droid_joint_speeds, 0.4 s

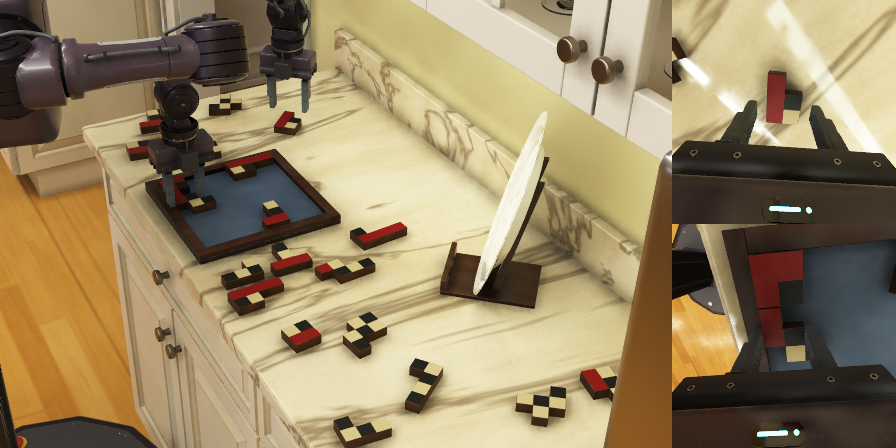R joints 93 4 -114 105 -66 -4 -93, 338 32 35, 0 0 -100, 97 23 0, 46. L joints 96 32 -126 60 -63 20 1, 602 309 55, 0 0 -100, 85 -52 0, 61. Torso joints 852. Base. Camera 171 -1671 1096, 22 80 -55, 97 -26 0

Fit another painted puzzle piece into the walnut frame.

[0.00, 0.00, 0.00, 0.00, 0.00, 0.00, 0.00, 0.68, -0.15, -0.04, 0.00, -0.09, 0.12, -0.05, -0.01, 0.45, 0.000, 0.000, 0.000, 0.000]
